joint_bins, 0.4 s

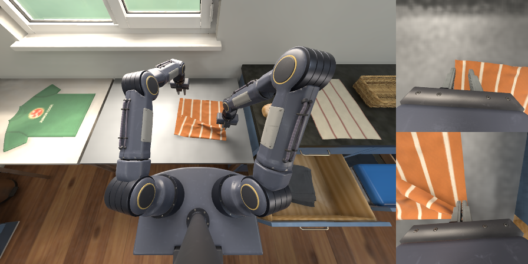R joints -12 46 -9 109 -27 30 34, 436 -159 403, 0 0 -100, -8 -100 0, 2. L joints -10 71 -3 47 -22 57 13, 690 110 435, 17 0 -99, -8 -100 -2, 31. Torso joints 555. Base. Head 0 62. Camera 39 0 1102, 47 0 -88, 0 -100 0

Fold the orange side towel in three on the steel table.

131 139 127 123 127 122 128 92 128 128 128 128 128 128 128 71 128 128 128 128 128 128
